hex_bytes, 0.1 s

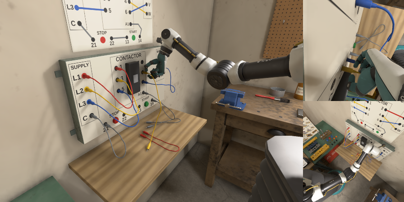R -32 225 860, -83 45 -32, 34 88 33, 11, tips 18 29 107, 17 65 108, 7 44 71, -10 40 65, -21 39 58. Base. Camera 549, -1 41 91, 100 2 0

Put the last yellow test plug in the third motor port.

7807FF7608087FB7F4E33800800800800800800800800800800800800800800800800800800
